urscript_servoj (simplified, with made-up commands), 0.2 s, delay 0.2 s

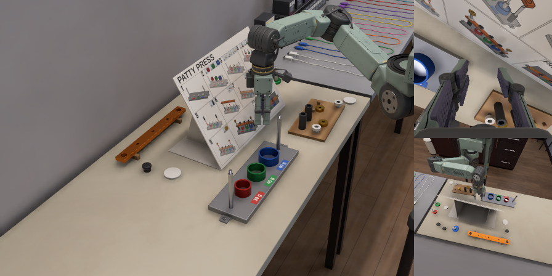R joints 39 105 -72 116 -68 98 -128, 602 158 951, 0 1 -100, 49 -87 -1, 45. Torso joints 607. Base. Camera 51 1339 1756, 44 -70 -56, -86 -51 -4
servoj([0.6741, 1.8411, -1.2643, 2.0242, -1.1898, 1.7098, -2.2308])
rq_move(158)
set_torso([0.607])
set_base([0.000, 0.000, 0.0000])

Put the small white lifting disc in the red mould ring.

servoj([0.9459, 1.8059, -1.2089, 2.0698, -1.1820, 1.7605, -2.3235])
set_base([0.000, 0.000, 0.0001])
